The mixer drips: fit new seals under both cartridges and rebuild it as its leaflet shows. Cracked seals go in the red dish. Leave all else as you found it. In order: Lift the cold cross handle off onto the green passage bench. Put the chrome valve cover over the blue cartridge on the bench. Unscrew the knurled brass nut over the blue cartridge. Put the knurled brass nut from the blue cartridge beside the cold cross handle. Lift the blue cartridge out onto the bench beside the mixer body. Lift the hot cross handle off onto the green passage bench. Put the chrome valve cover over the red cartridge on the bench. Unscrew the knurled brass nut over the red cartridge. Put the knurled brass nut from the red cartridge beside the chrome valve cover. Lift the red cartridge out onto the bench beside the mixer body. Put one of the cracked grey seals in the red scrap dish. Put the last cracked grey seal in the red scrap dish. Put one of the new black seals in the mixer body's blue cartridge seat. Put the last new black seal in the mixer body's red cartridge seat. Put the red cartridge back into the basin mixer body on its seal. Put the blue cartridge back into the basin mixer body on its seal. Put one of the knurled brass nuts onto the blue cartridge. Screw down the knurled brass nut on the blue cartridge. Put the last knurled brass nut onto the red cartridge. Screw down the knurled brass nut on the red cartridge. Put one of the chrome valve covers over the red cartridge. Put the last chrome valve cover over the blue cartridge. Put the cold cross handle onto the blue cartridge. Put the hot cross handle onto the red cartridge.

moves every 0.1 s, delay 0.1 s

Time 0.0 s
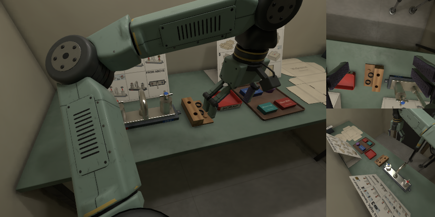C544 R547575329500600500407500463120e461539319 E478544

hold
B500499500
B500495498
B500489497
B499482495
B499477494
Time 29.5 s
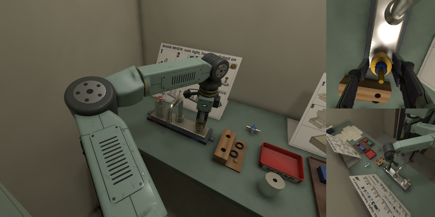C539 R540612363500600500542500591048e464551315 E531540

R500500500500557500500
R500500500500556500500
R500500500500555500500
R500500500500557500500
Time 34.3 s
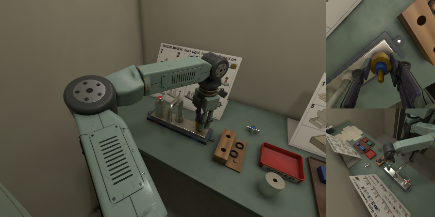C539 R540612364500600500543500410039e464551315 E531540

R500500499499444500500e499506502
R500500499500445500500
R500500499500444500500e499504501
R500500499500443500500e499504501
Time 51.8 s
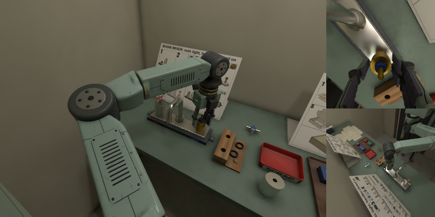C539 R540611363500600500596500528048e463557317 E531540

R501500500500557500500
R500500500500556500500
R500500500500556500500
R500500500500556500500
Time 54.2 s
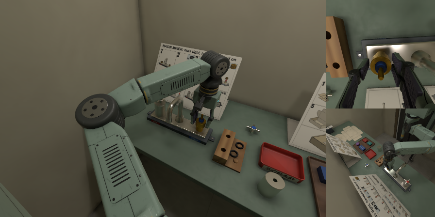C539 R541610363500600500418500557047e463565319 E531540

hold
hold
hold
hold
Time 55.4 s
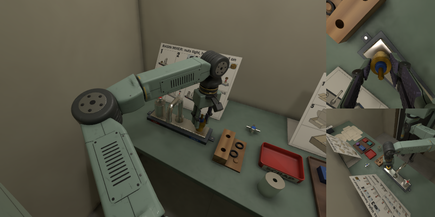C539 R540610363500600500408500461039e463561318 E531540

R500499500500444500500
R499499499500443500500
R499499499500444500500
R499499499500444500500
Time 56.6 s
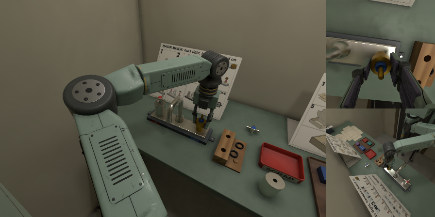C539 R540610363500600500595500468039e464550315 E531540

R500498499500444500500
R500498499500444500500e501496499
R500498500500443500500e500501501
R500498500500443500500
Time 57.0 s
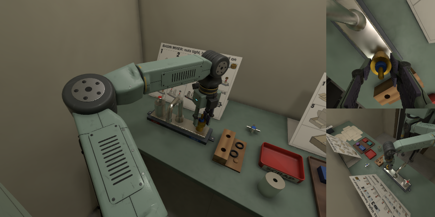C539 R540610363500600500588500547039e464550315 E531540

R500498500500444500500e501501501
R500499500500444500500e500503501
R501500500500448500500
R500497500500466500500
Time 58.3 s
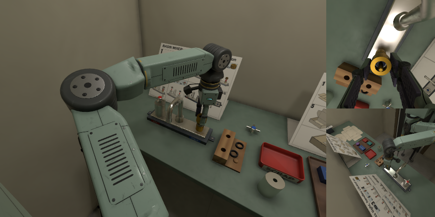C539 R540603363500600500508500600039e465546314 E531540

R501469500500506500500
R504477502500515500500
R508488503500525500500e508506508
R512498504500532500500
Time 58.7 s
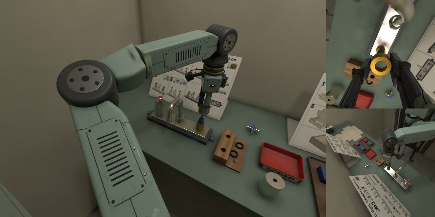C539 R541591364500600500518500598039e467541313 E531540

R515503505500537500500
R516506505500540501500
R517508505500544500500
R519510506500548500500
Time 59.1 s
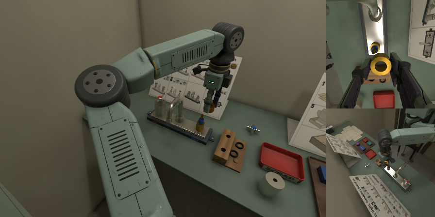C539 R547591365500600500564500577039e472546318 E531540

R520511506500553500500
R520512507501554500500
R520513506500555499500
R519512506500554500500
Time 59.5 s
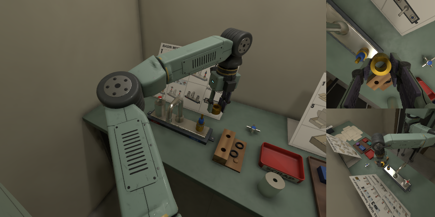C539 R555596368500600500599500513039e478553324 E531540

R519512506500555500500
R520513506501555500500
R520513506500554499500e515503505
R520513507500556499500e517502505
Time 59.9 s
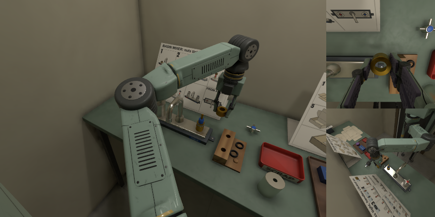C539 R563601370500600500580500440039e486559328 E531540

R519512506500556500500
R520514506501555500500
R520513506501555499500
R519513507500555499500
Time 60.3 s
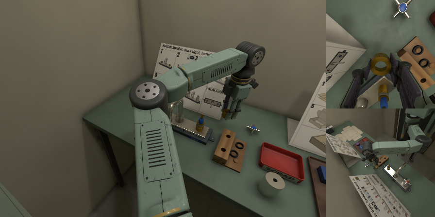C539 R571607373499600500513500401039e493561330 E531540

R519513506500556500500
R520514506500556500500
R519514505500555500500
R514515505501550500500
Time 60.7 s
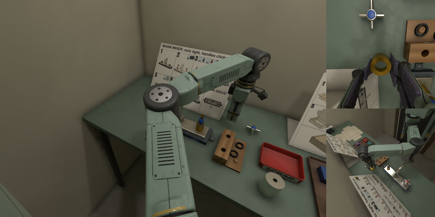C539 R579613376500600499438499422039e502566332 E531540

R510516504501543500500
R506518502500530500500
R503518500500516499500
R500515500500506499500
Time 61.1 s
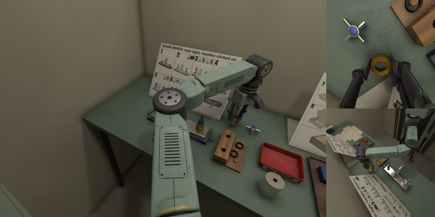C539 R584620377499600500404499471039e506570333 E531540

R499510500
R500506500
R500502500500500500515
R500500500500500500513
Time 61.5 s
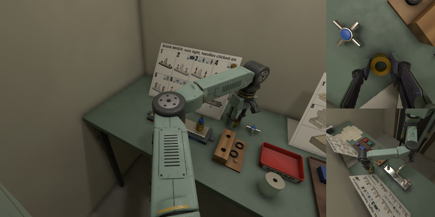C539 R584624377500600500403500476039e506572333 E531540

hold
hold
hold
hold
hold
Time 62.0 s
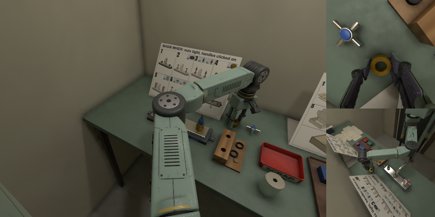C539 R584625377500600500403500476043e506572333 E531540

hold
hold
hold
R500494500
R500487500500500500485
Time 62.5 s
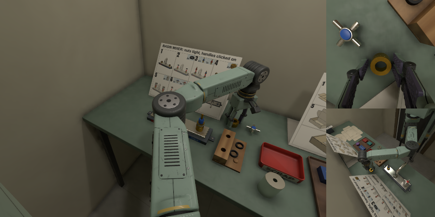C539 R584624377500600500403500476052e506572333 E531540

R500478500
R497472499
R485468495
R472468491
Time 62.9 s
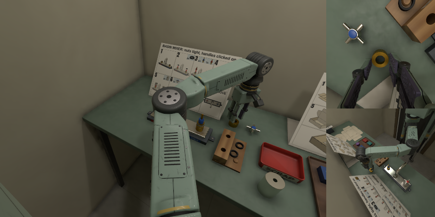C539 R583615377500600500403500476037e506568333 E531540

R460469488e462480492
R456471486e457477488
R452472485e455478485
R452472484
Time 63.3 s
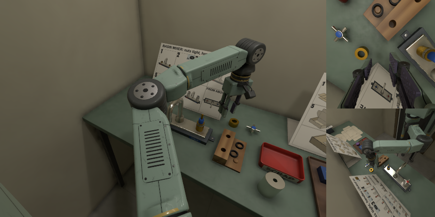C539 R567602372500600500403501476037e492560330 E531540

R452475484
R455479485
R461488488
R467495490e473492483
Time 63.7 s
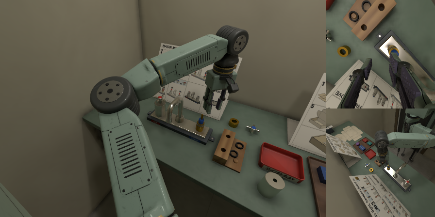C539 R548593366501600501403501476037e474555322 E531540

R479504493e481491486
R490508496e491493492
R498507499e498497498
hold
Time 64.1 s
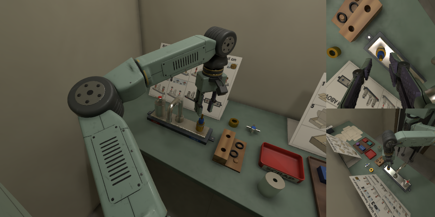C539 R540594363500600500403500476037e465552317 E531540

hold
R500500500
R500501500
R500504500
R500508500
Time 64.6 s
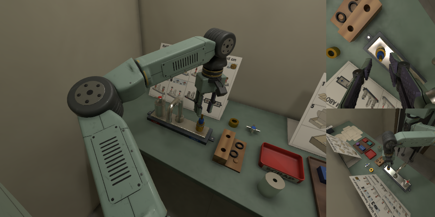C539 R540595363500600500403500476037e465552317 E531540

R500514500
R500519500
R500521501
R500521500
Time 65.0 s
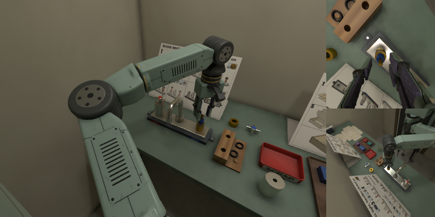C539 R540601363500600500403500476037e464554317 E531540

R500516500
R500511500
R500506500
hold
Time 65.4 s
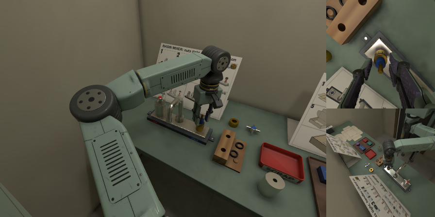C539 R540607363500600500403500476037e463558318 E531540

hold
R500499500500500500471
hold
hold
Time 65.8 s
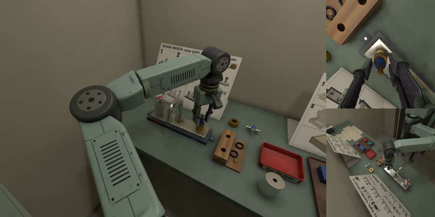C539 R540607363500600500403500476033e463558318 E531540

hold
hold
hold
hold
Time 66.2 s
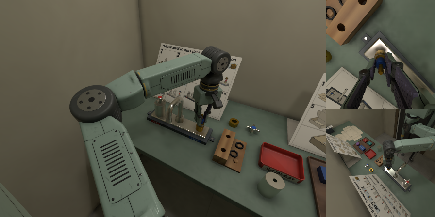C539 R540607363500600500403500476020e463558318 E531540

hold
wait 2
R500495500
R500489500
R500480500
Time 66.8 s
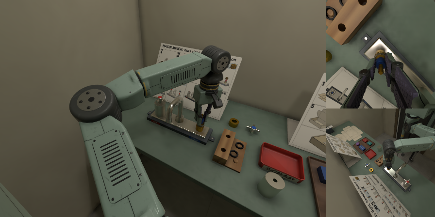C539 R540606363500600500403500476019e463558317 E531540

R500474499
R497474495
R493480489
R488495480
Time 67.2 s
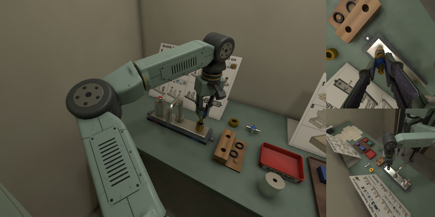C539 R540596362500600500403500476019e464553316 E531540

R483509472
R479522466
R479527465
R481530468
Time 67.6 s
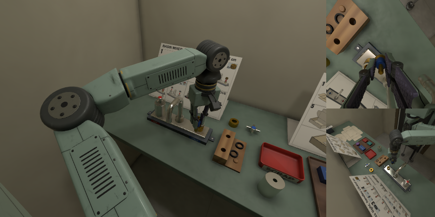C539 R532601350500600500403500476019e455554310 E531540

R486530475
R492527486
R497523495
R499517499
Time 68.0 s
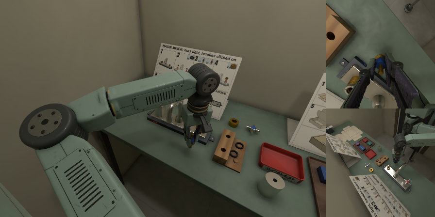C539 R527613341500600500403500476019e446561304 E531540

R500511500
hold
R500501500500500500515
hold
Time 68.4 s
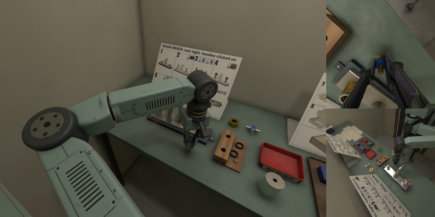C539 R527617341500600500403500476019e445563304 E531540

hold
hold
hold
hold
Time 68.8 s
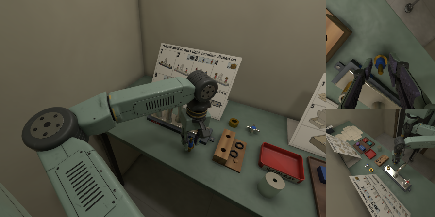C539 R527617341500600499403500476034e445563304 E531540

R500494500
R500488500500500500524
R500479501
R499471502
R497461505
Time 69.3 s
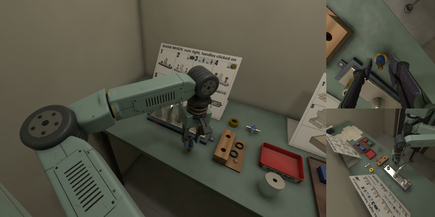C539 R527612342500600500403500476038e446561304 E531540

R494454509
R492450513
R490449515
R488450519e510476498
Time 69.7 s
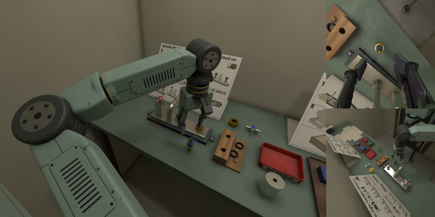C539 R525594345500600500403500476058e448553303 E531540

R485455523
R479471532
R474487541
R471500545
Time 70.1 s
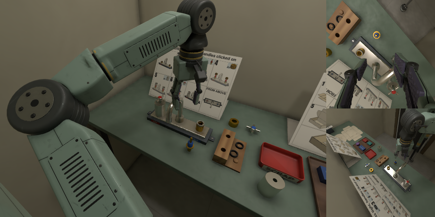C539 R519576355501600499403500476058e451546303 E531540

R471505545
R474506540501500501500
R477507536
R480513531
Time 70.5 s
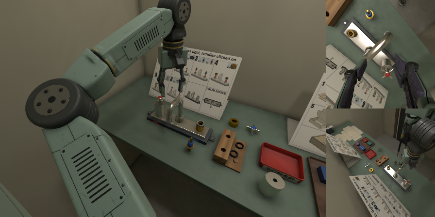C539 R508576372501600499403500476058e455548307 E531540

R482521527
R484525525
R486524522
R490518516
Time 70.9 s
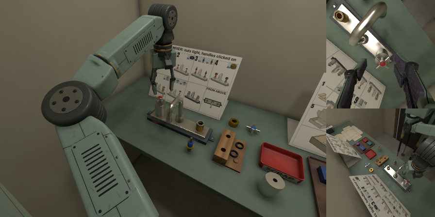C539 R500583384500600499403500476058e457552311 E531540

R493512510
R496506505
hold
hold
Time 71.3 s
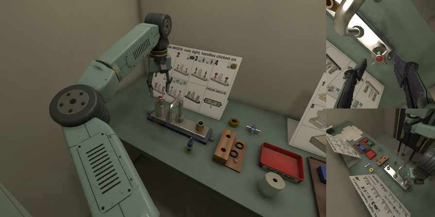C539 R497588389500600499403500476058e458555312 E531540

hold
R500505500e498498498
R500511501e497497496
R500518501e496498496
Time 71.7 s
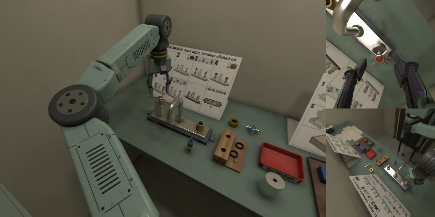C539 R497590389500600500403500476058e457555312 E531540

R500522500e495503497
R500521500
R499515500
R500507500
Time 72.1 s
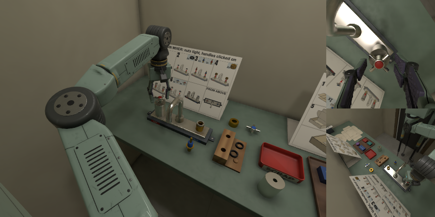C539 R497598389500600500403500476059e456555311 E531540

hold
R500500500
R500500500500501500464
hold
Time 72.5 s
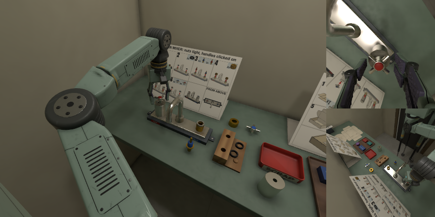C539 R497599389500600500403500476058e455556311 E531540

hold
hold
hold
hold
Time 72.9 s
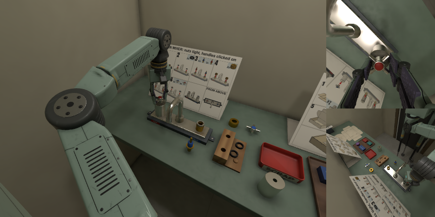C539 R497599389500600500403500477037e455556311 E531540

hold
hold
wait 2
R500495500
R500489500
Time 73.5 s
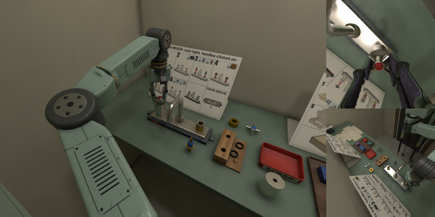C539 R497599389500600500403500477036e455556311 E531540

R500478499
R499475496
R495485487
R491497477
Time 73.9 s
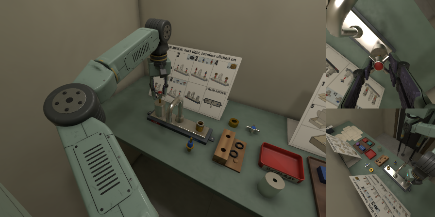C539 R497591388500600500403500477036e456553311 E531540

R489510467
R487520461
R486527459
R487531460499499499500
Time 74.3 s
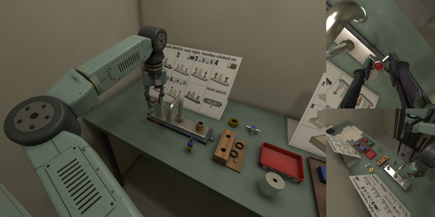C539 R492596374499600501403499477036e446554301 E531540

R489534465
R491535471
R493535478
R494535483
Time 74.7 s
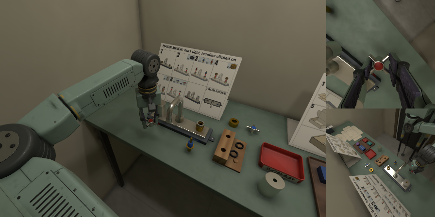C539 R487610360500600500403500476036e435561289 E531540

R496531491
R499524497
R500516500
R500510500
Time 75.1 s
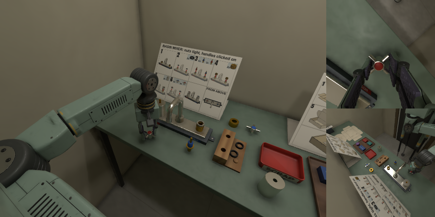C539 R486622357500600500403500476036e431567286 E531540

R500505500
R500502500500500500519
hold
hold
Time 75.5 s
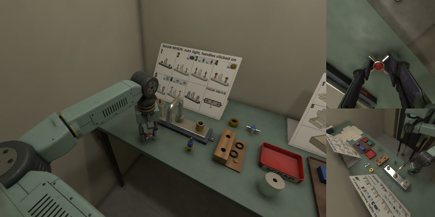C539 R486624357500600500403500476037e431569286 E531540

hold
hold
hold
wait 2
R500495499
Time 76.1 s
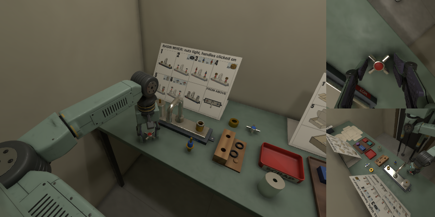C539 R486624357500600500403500476055e431569286 E531540

R500489499
R500481500
R500475501500500500514
R502469506
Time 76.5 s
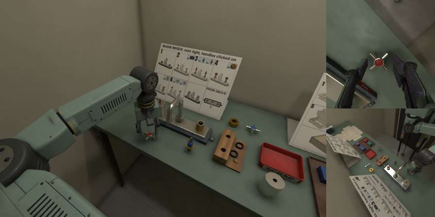C539 R486619357500600500403500476055e431567286 E531540

R504465512
R507467519
R509472525
R511481531
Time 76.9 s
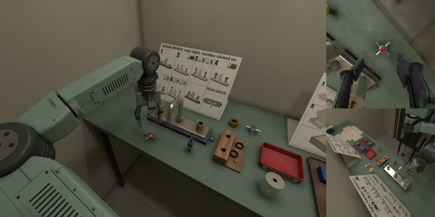C539 R488605363500600500403500476069e435560290 E531540

R513486535
R514490538
R514492538
R513493535
